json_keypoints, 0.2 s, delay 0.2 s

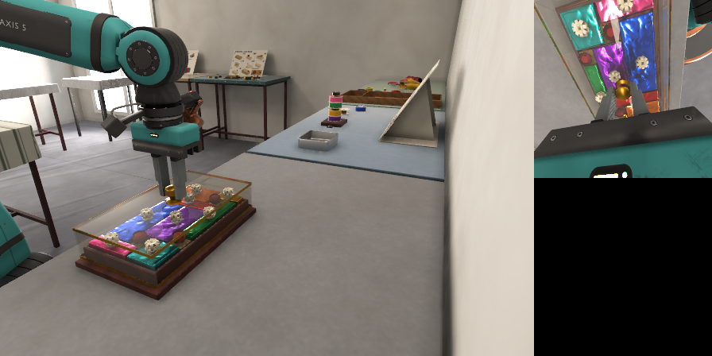R 386 155 895, 0 0 -100, -100 -7 0, 25. Camera 807 -220 1137, -47 79 -38, 86 51 -1
{"arm": {"points": [385.7, 155.3, 1015.5, 408.0, 156.9, 895.5, 363.1, 153.9, 895.5]}}

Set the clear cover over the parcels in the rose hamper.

{"arm": {"points": [385.5, 155.1, 1012.0, 395.6, 155.9, 892.0, 375.2, 154.6, 892.0]}}
